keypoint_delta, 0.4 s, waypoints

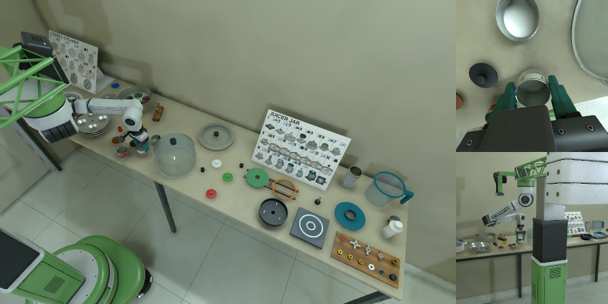R -416 1099 878, 0 100 0, 83 0 -56, 53. Base. Camera 1977, 3 79 62, 100 -4 0

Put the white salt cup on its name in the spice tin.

R488430537506501486494501513 B500500500
